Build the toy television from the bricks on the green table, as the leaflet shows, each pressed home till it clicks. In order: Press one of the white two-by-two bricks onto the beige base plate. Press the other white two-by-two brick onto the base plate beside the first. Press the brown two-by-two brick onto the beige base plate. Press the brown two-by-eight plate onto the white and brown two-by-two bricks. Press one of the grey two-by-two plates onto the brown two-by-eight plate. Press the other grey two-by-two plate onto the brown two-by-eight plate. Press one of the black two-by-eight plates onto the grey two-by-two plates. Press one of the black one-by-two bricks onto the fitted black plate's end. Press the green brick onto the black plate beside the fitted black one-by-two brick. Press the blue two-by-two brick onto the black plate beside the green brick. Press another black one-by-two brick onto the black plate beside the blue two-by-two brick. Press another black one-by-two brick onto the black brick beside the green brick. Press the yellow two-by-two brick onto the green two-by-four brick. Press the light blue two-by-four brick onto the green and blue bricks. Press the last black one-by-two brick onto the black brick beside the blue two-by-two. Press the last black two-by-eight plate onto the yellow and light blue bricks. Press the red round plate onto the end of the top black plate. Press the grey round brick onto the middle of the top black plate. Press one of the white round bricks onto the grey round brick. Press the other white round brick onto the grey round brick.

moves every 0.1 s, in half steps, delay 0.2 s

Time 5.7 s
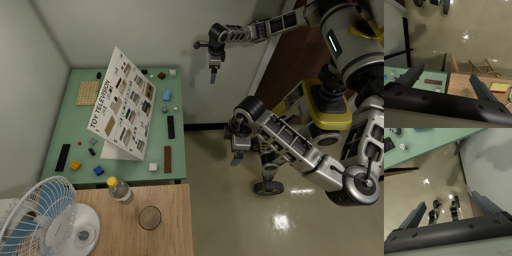C560 R532694439500600500502500600110e587665479 L542669328500600500498500400110e597624283

hold
B500500506
B500500521
R500500498 L500500498 B500500538
B500500551
L502500498 B500500555
B500500550
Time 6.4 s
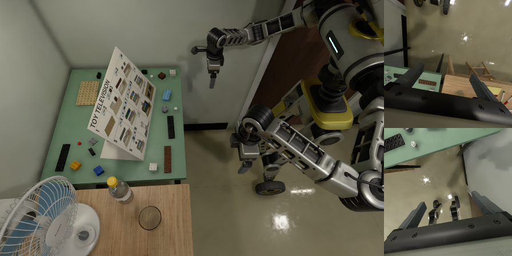C560 R530694429500600500494500600110e582665474 L548669319500600500506500400110e604624280

B500500536
B500500518
L498500501
R499500502
hold
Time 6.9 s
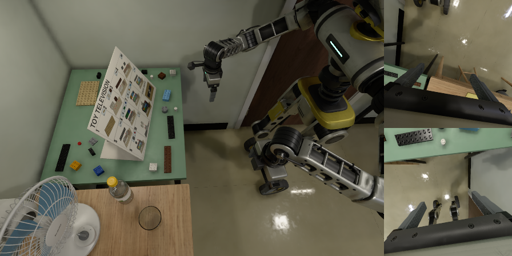C560 R527694412500600500481500598110e571665463 L560669306500600500520500402110e624624274

L500500500
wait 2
L500500500500500500460
L500500500500500500460
L500500500500500500460
L500500500500500500473
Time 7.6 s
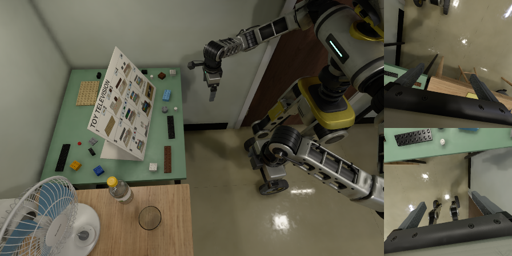C560 R527694412500600500481500598110e572665463 L560669306500600500519500402106e623624274

hold
hold
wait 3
L498502500500498502500
L497504497499496504500
L493504494496494507500
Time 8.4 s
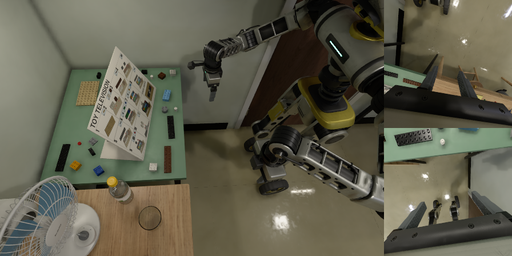C560 R527694412500600500481500598110e572665463 L559669306500600500519500402048e623624274

L489506493493492513500e509514498
L486508490494490517500e511520499
L483506487493486521500e516514496
L479504486492484525500e517516496
L477500486490482530500e519518497
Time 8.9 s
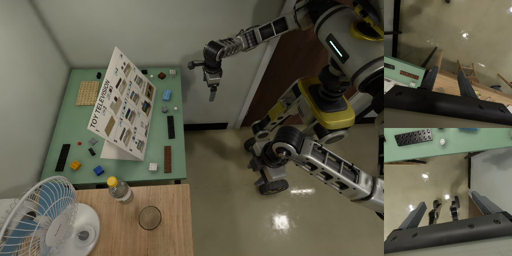C560 R527694413500600500481500598110e572665463 L557671304489599495527498404048e625627274

L473496483491480535500e524516496
L472488480490480539500e528518495
L472478480491480543500e530518495
L471466482492480547500e533514494
L473454485494482554500e536516497
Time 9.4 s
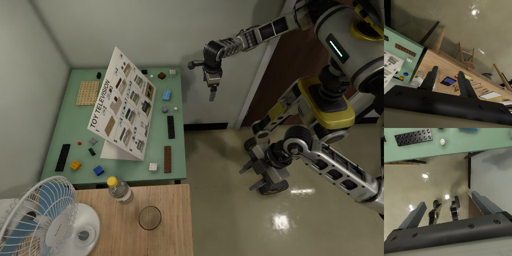C560 R527694412500600500481500598110e572665463 L550669300461590481544501410048e631631273

L476442490495486559500e542516496
L481428495493490560500e541506494
L484412500488498561500e541498494
L485400502479514559500e545490495
L486396507457530553500e549480494
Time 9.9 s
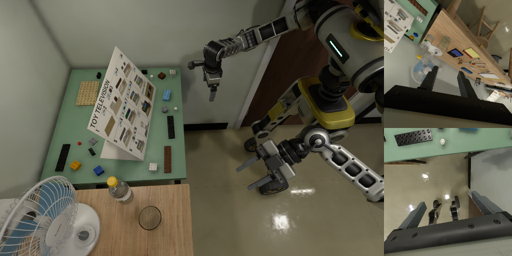C560 R527694412500600500481500598110e572665463 L543653297424557469550521416048e641635272

L487398517433542543500e550468492
L492412533413548531500e543452493
L500432549403552525500e542450496
L508452566398554519500
L517478579395554514500
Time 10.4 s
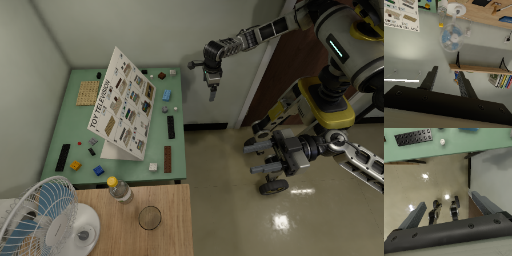C560 R527694412500600500481500598110e572665463 L540628302401508485513482403048e653627270

L527502587394556512500
L537530590395560508500
L547556582396562504500
L558578571397564500500
L567592554400566497500
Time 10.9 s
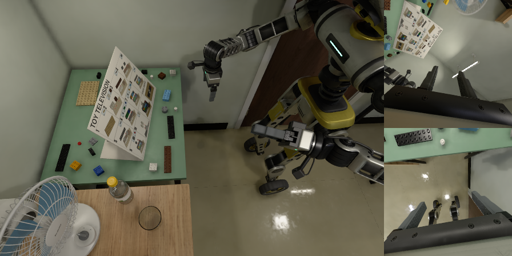C560 R527694413500600500481500598110e572665463 L547627324407508536479408467048e661613270

L573600535404566494500e493440513
L578600512411566492500
L581598490417566487500
L581590473423564484500
L576578460430560482500e481460512
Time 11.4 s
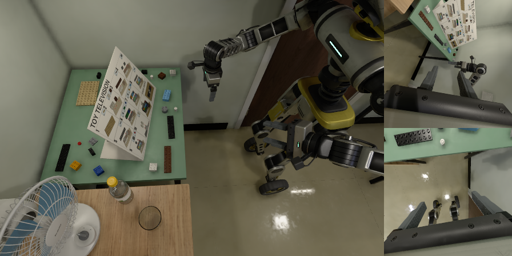C560 R527694413500600500481500598110e572665463 L567653334440558556486424564048e660597273

L571564448437556482500e481466512
L565552440443552481500e480468513
L557540440449548481500e481472512
L548528442456542480500e479474511
L541518446463536482500e481478512
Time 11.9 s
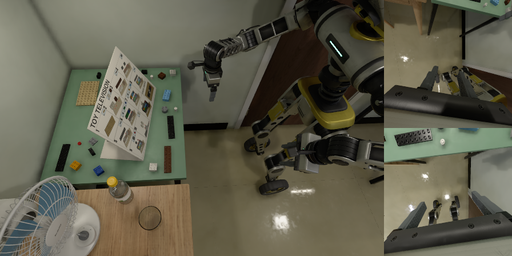C560 R527694412500600500481500598110e572665463 L586672321479593530523475594048e655586277

L532510455469530486500e485482509
L522504462474522487500e488486505
L516502471482516491500
L511502480489512493500
L506500491495506497500
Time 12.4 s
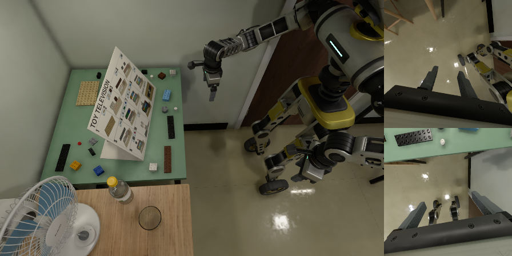C560 R527694412500600500481500598110e572665463 L595675309498600504548498588048e651581279

hold
hold
hold
R496508501498500500500
R483532508494500500500e512514501
R470568521490502499500e526528503
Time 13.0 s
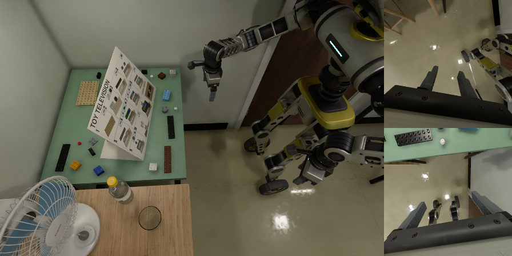C560 R527694412500600500481500598110e572665463 L596675307500600500552500585048e650579280

R461606540489502501500e538540504
R463640565491500502500e550548507
R479670592495498503500e560550509
R506684615503496505500e567550511
R534680624510492502500e567544511
